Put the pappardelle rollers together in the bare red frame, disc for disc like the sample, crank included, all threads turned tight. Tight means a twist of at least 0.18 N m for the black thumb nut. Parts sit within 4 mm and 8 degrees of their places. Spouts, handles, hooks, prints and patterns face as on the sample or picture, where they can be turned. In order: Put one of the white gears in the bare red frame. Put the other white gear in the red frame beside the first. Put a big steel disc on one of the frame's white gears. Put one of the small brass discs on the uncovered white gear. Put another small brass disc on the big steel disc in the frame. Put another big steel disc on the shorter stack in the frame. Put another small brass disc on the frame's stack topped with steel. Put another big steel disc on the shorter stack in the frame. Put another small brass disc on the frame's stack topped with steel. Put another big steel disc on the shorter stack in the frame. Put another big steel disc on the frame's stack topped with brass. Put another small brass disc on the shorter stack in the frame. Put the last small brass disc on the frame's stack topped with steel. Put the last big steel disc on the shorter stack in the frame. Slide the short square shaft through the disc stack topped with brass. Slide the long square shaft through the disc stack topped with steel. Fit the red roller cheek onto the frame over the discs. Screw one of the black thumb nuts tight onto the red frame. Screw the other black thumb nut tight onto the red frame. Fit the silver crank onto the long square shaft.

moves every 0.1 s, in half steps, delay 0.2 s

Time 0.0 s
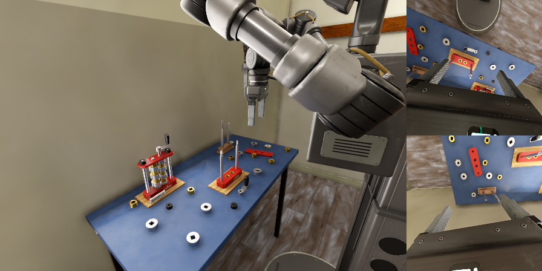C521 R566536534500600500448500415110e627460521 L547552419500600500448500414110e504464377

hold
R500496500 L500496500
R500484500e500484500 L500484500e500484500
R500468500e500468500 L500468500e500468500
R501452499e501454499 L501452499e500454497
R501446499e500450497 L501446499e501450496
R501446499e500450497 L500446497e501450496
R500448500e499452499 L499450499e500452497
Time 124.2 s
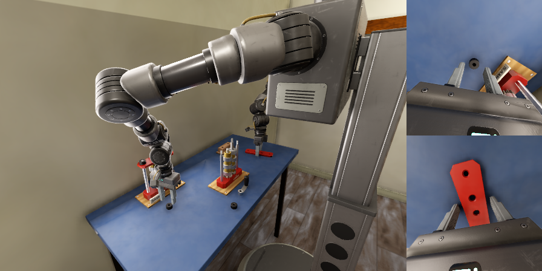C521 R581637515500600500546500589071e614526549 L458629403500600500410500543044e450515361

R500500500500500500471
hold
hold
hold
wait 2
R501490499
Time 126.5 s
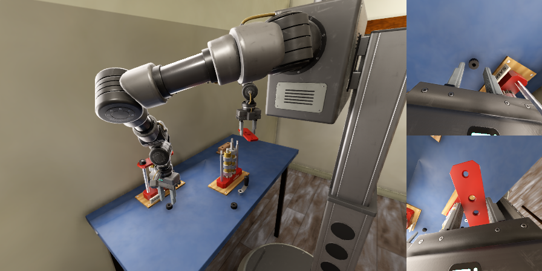C521 R551585472499600500600501508052e557490525 L458629403500600500409500543044e450515361

R419472423499574499500e454482424
R420490433499570501500e460502429
R433506445499560501500e469514446
R458516466499540501500
R480518486500520500500
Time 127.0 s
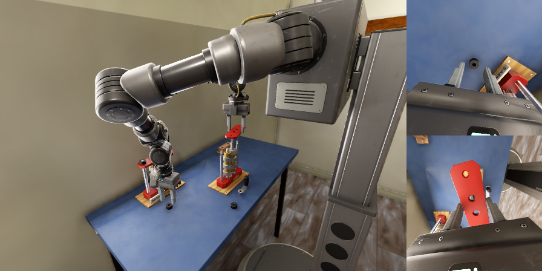C521 R532575452501600500587500450052e544480505 L458629403500600500410500543044e450515361

R493514499
hold
hold
hold
hold
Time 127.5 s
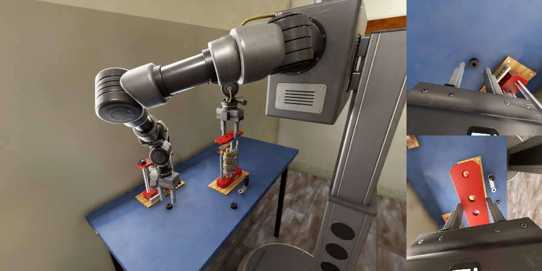C521 R526579447500600500576500435052e541484500 L458629404500600500410500543044e450516361

hold
R500500500 L501512501
R500502500500502500500 L501524501
R500508500 L501532499
R500512500 L500530497
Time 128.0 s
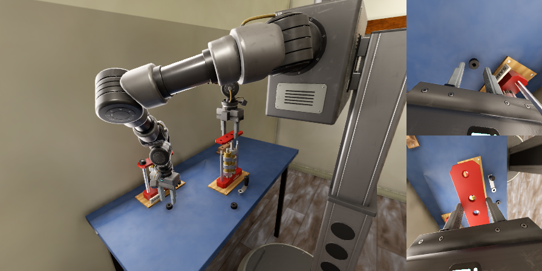C521 R526579447500600500576500435052e541484500 L458629404500600500409500543044e450516361

R500516500 L501524499
R500518500 L500514500
R503520500
R503520500
R500520500
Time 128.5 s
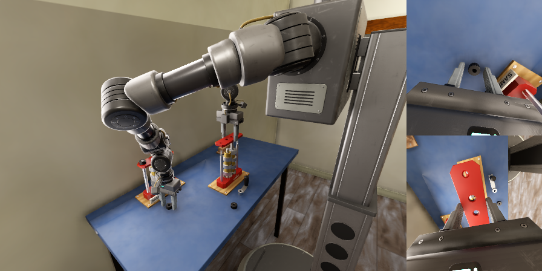C521 R526583448500600500576500434052e541487500 L458636403500600500410500543044e452521362

R500520500
R501520499 L500500500
R500520500
R500520500
R500520500
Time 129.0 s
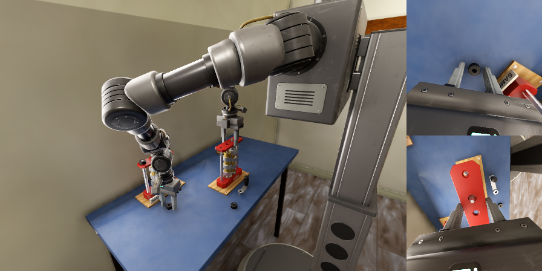C521 R526588447500600500576500434052e540492500 L458636403500600500410500543044e452521362

R500522500
R500520500
R500516500
R500510500500500503500
hold
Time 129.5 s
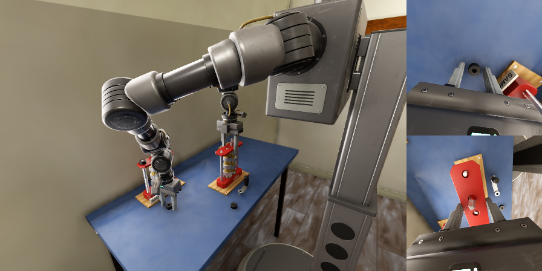C521 R526594447501600500576499434052e540496499 L458636403500600500410500543044e452521362

hold
R500500500500500500516 L500500500500500500471
hold
hold
hold
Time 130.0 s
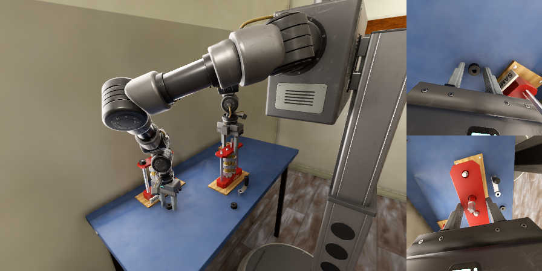C521 R526595447500600500576500435061e540497499 L458636403500600500410500543034e452521362

R500498500 L500496500
R500486500 L501484501
R503470506 L506466503
R513458526500498500500e514460529 L524440512500494500500e490460499
R527456553500496500500e527454556 L546420524500488500500
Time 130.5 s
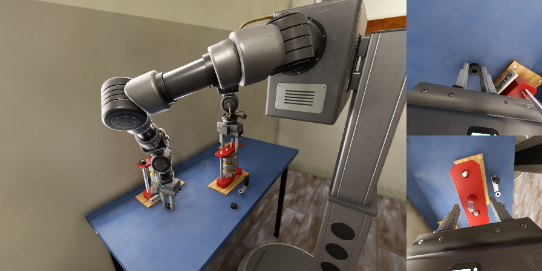C521 R526594447500600500576500435068e540497499 L458635403500600500409500543026e451520362

R535462580e542460575 L569410538500482500500
R537476598499496499500e555472588 L583414546499478499500
R529492610e563484590 L589416548499476499500
R522504614500500500500 L589416548499476499500
R518518618 L589414548499476499500
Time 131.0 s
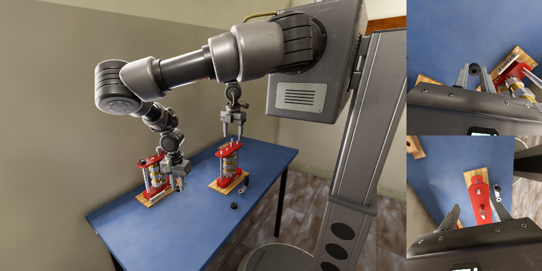C521 R532585462500600500577500436068e548488513 L470617410500600501405499532026e449510365

R515530621 L589412546499476499500
R513538623500502500500 L590414547499476499500
R515540624e574520562 L592418548500476500500e527438614
R516540623500502500500e574514553 L595432551500474500500e545426630
R515536616501502501500 L593448552499474499500e556436624
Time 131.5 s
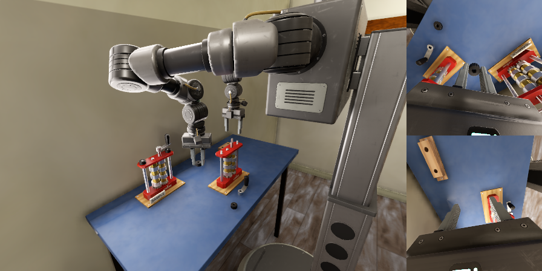C521 R536590491500600499577500436068e567490534 L492595422500600500401500512026e451500386

R513532597501502501500 L581472546499478499500e552466602
R508524576 L562492534499484499500
R503514549 L534504519501490499500
R502512524 L514516505
L500510500
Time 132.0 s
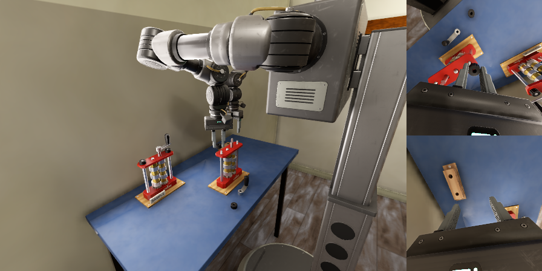C521 R540598518500600499576500435068e582493544 L513584434499600499400499493026e463488413

R499498501500502500500
L500500500
R501500501
hold
hold
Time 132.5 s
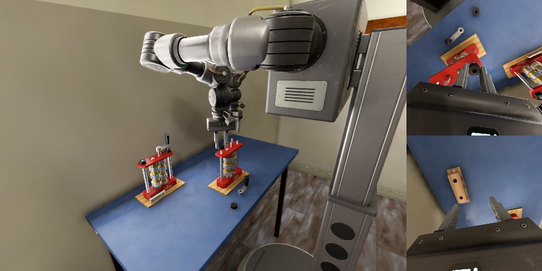C521 R540600521500600499575500434068e583494545 L515586434500600500400500491026e464491415

hold
hold
L501502499
L501504499
L501508499
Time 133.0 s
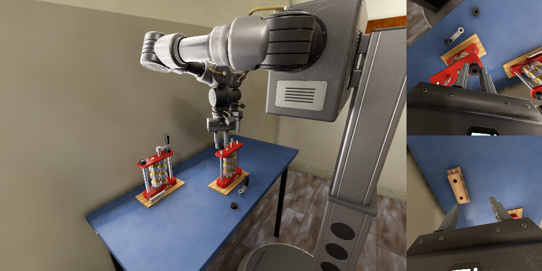C521 R540600521500600499575500434068e583494545 L515586434500600500400500491026e464491415

L500512500
L500514500
L499514499
L499512499
L500512500
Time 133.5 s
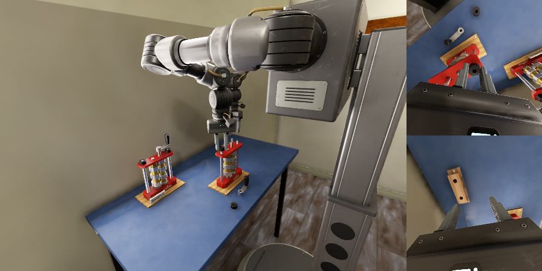C521 R540600521500600499575500434068e583494545 L515589434500600500400500491026e464494415

L501510499
L501508499
hold
hold
L500504497500546500500
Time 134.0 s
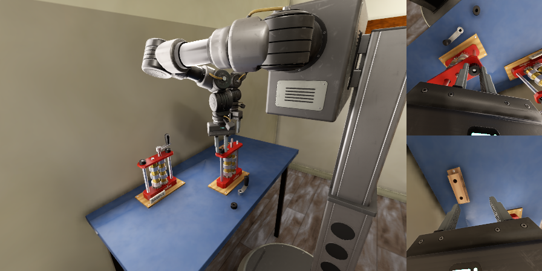C521 R540600521500600499575500434068e583494545 L515591434500600500400500491026e464495415

L500504497500592500500
L500504497500616500500e503496503
L500504497500618500500
L501504499500620500500
L501504499500620500500
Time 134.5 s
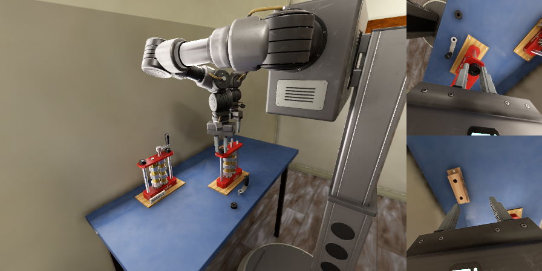C521 R540600521500600499575500434068e583494545 L515591434500600500412500548026e464495415

L501504499500618500500
L501504499500620500500e503494506
L501504499500620500500
L500502497500620500500
L501502496500620500500
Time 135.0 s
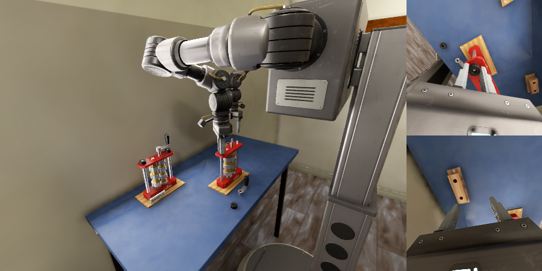C521 R540600521500600499575500434068e583494545 L515591434500600500505500600026e465493416

L501502496500620500500
L501502496500622500500e502496504
L501502496500622500500
L501502496500620500500
L501502496500620500500e500496503
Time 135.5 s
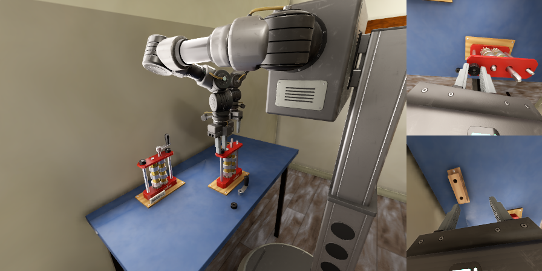C521 R540600521500600499575500434068e583494545 L515591435500600500583500556026e465493416

L501502496500620500500
L501502496499620499500
L500502494499618499500e499496499
L498502496500620500500
L498502496500620500500
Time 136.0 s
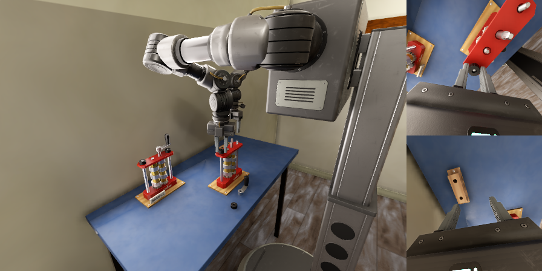C521 R540600521500600499575500434068e583494545 L515591435500600500591500459026e466492417

L498500496499620499500
L498500496499620499500e502494504
L498500496500620500500
L498500496500618500500
L498500496499620501500e503494506
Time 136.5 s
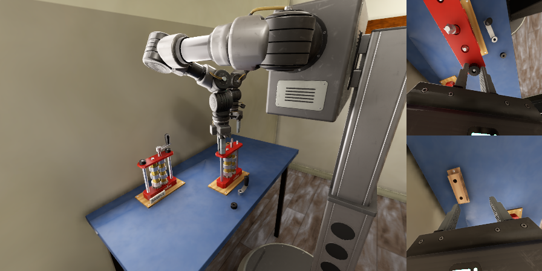C521 R540600521500600499575500434068e583494545 L515591434500600500512500401026e466491417

L498500496500620500500
L500500497500612500500
L499500499499574501500
L499500499500532500500
hold
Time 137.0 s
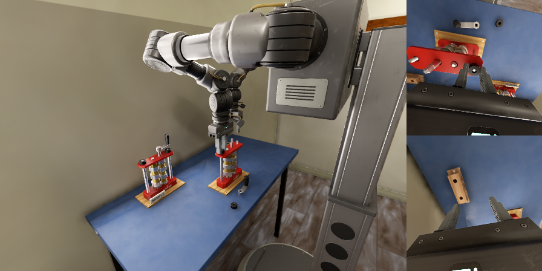C521 R540600521500600499575500434068e583493545 L515591434500600500422500437026e466490418

hold
hold
L499500499500500500510
hold
hold
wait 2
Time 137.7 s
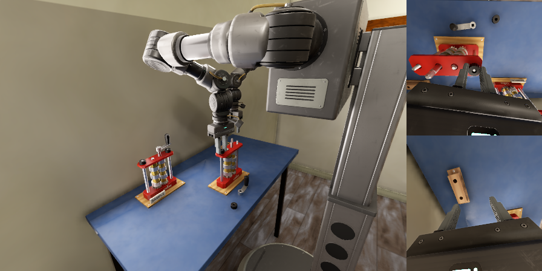C521 R540600521500600499575500434068e583493545 L515591434500600500420500440028e466490417

hold
L501500499500474500500
L501500499500428500500
L500500500500390500500
L500500500500378500500
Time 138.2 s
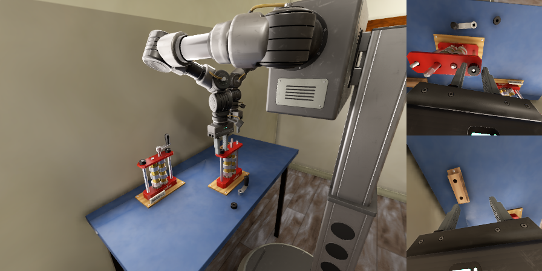C521 R540600521500600499575500434068e583493545 L515591434500600500428500431036e466490417

Re499500501 L500500500499374501500e501500501
L500500500500374500500
L500498500500376500500
L501500499500376500500
L501500499500374500500e500504500
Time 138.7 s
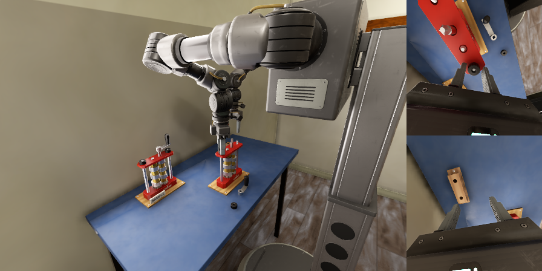C521 R540600521500600499575500434068e583493545 L515591434500600500525500403036e466491417

L500500500500374500500
L500500500500374500500
L500500500500374500500e499502499
L500500500500376500500
L500500500500376500500
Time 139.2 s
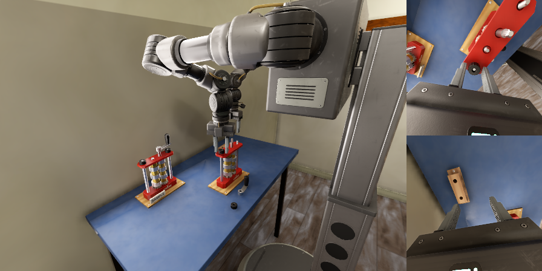C521 R540600521500600499575500434068e583493545 L515591434500600500597500477036e465493416

L501500499500374500500
L500500500500372500500e499502499
L500500500500374500500
L500500500500374500500
L500500500500376500500
